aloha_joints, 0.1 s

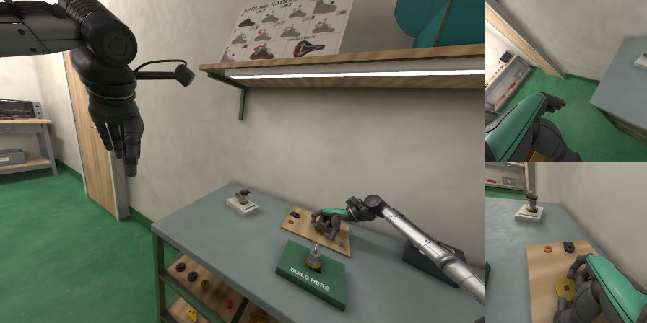R joints -9 71 35 70 101 -67 -16, 453 -619 870, 8 39 -92, 98 -19 1, 22, tips 17 21 107, 18 72 108, 6 44 64, -10 40 57, -21 41 52. L joints 125 13 -76 76 75 -97 61, 563 -28 1164, 0 0 -100, -100 0 0, 96, tips 15 12 123, 21 -106 124, 4 -106 125, -13 -107 122, -28 -104 102. Torso joints 187. Base. Camera 173 -49 1280, 81 -52 -27, -51 -85 10
[2.180, 0.223, -1.330, 1.325, 1.303, -1.693, 1.058, 1.00, 0.015, 0.012, 0.123, 0.021, -0.106, 0.124, 0.004, -0.106, 0.125, -0.013, -0.107, 0.122, -0.028, -0.104, 0.102, -0.158, 1.239, 0.614, 1.230, 1.768, -1.173, -0.276, 0.23, 0.017, 0.021, 0.107, 0.018, 0.072, 0.108, 0.006, 0.044, 0.064, -0.010, 0.040, 0.057, -0.021, 0.041, 0.052, 0.187, 0.000, 0.000, 0.000]

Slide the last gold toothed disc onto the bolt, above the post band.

[2.180, 0.225, -1.330, 1.327, 1.303, -1.693, 1.059, 1.00, 0.015, 0.012, 0.123, 0.021, -0.106, 0.124, 0.004, -0.106, 0.125, -0.013, -0.107, 0.122, -0.028, -0.104, 0.102, -0.184, 1.237, 0.697, 1.275, 1.738, -1.228, -0.233, 0.08, 0.018, 0.032, 0.103, 0.019, 0.060, 0.104, 0.006, 0.045, 0.062, -0.010, 0.041, 0.056, -0.021, 0.042, 0.050, 0.187, 0.000, 0.000, 0.000]
